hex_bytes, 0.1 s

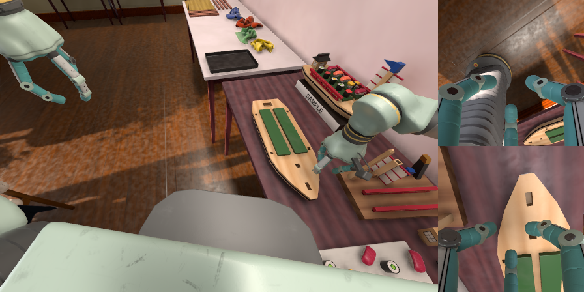R 342 451 248, 5 100 -1, -85 5 53, 44, tips 0 -30 146, 26 15 146, -26 15 147. L -342 227 322, 1 100 0, -15 1 99, 46, tips 0 31 146, 26 -15 147, -27 -15 147. Base. Camera 586, 0 81 59, 100 0 0

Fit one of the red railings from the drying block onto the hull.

7C06AA81D7EF812921B04800800800800800800800800800800800800800800800ADC800800800800800800800800800800800800
